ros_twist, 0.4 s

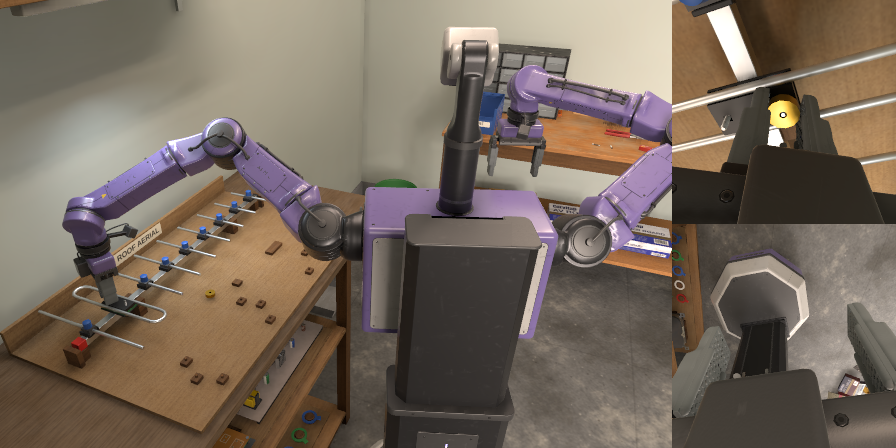R 380 -188 300, 0 0 -100, 0 -100 0, 94. L 101 756 91, 0 0 -100, 73 69 0, 24. Base. Camera -814 158 859, 85 6 -52, 7 -100 -1

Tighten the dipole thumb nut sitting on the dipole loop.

right_twist: {linear: {x: 0.000, y: 0.000, z: 0.000}, angular: {x: 0.00, y: 0.00, z: 0.00}}
right_gripper: {position: 0.094}
left_twist: {linear: {x: 0.000, y: -0.002, z: 0.002}, angular: {x: 0.00, y: 0.00, z: -2.03}}
left_gripper: {position: 0.018}
cmd_vel: {linear: {x: 0.000, y: 0.000}, angular: {z: 0.000}}
